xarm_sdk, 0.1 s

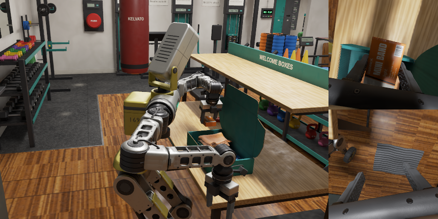R 304 -424 81, 0 0 -100, 71 -71 0, 80. L 259 262 142, -9 23 -97, 93 37 0, 59. Base. Camera 230 -1332 750, -13 94 -33, 99 14 2
right.set_servo_cartesian([304.3, -424.1, 80.8, 180.0, 0.1, 45.0])
right.set_gripper_position(622)
left.set_servo_cartesian([258.8, 262.1, 142.2, 180.0, -14.2, 111.9])
left.set_gripper_position(457)
base.move(0.0, 0.0, 0.0)

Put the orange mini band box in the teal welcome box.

right.set_servo_cartesian([304.3, -424.2, 80.9, 180.0, 0.0, 45.0])
left.set_servo_cartesian([273.1, 215.5, 142.2, 180.1, -14.0, 112.0])
left.set_gripper_position(438)
